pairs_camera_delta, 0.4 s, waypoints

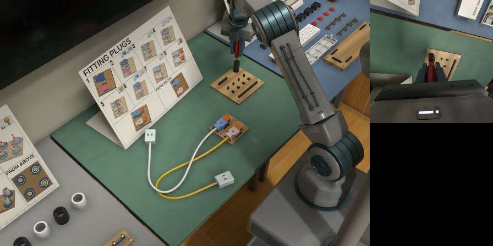R 189 -260 1625, 5 68 74, 89 31 -34, 21. Base. Camera 1932, -2 -65 -76

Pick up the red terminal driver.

position x=+0 y=-1 z=+0 rotation rx=+0.1 ry=+0.0 rz=+0.0 grip=-6 | base forward=+0 left=+0 turn_left=+0.0
